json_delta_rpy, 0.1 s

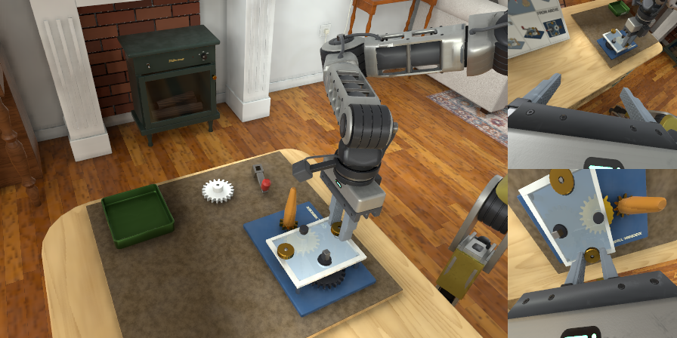R 394 -285 73, 0 0 -100, -39 -92 0, 27. L 354 79 256, 41 -62 -67, -85 -52 -4, 110. Base. Camera 854 -58 601, -55 -53 -64, -72 69 4

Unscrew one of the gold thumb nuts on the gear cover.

{"right": {"position": {"x": 0.5, "y": 0.1, "z": 0.1}, "rotation": {"roll": 0.0, "pitch": 0.0, "yaw": 11.5}, "grip": 0.00}}
